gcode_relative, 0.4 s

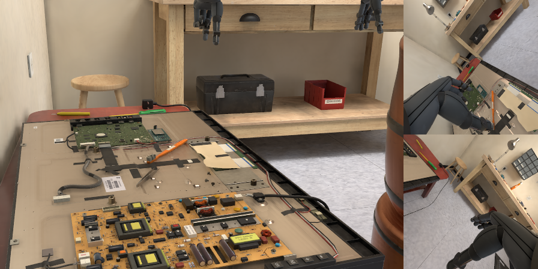R 429 27 338, 0 0 -100, 100 0 0, 81, tips 13 -10 103, 18 89 104, 3 90 105, -11 90 102. L 356 463 327, 0 0 -100, -100 -5 0, 48, tips 13 2 104, 13 -80 105, 5 -37 63, -9 -33 56. Camera -674 725 443, 93 -22 -31, -23 -97 1

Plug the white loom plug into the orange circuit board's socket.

T2 G91 G1 X-25.9 Y55.2 Z-31.0 A0.3 B-0.2 C15.0 S28.1
T2 M100 (thumb) 0.1 -9.4 0.3
T2 M100 (index) 0.0 8.6 0.3
